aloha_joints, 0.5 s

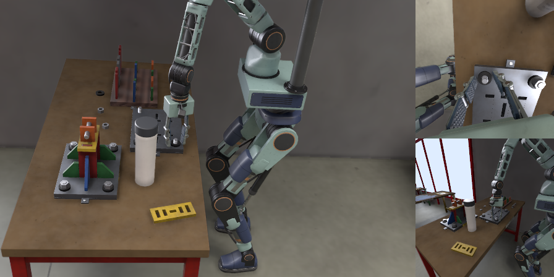R joints -22 40 13 124 -29 19 -51, 357 213 789, 1 -1 -100, 94 35 0, 50. Torso joints 362. Base. Camera 456 1716 1839, -12 -82 -56, -99 8 10
[-0.380, 0.704, 0.232, 2.156, -0.510, 0.336, -0.882, 0.36, 0.362, 0.000, 0.000, 0.000]

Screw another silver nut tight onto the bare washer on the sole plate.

[-0.271, 0.636, 0.305, 2.129, -0.462, 0.443, -0.958, 0.30, 0.362, 0.000, 0.000, 0.000]
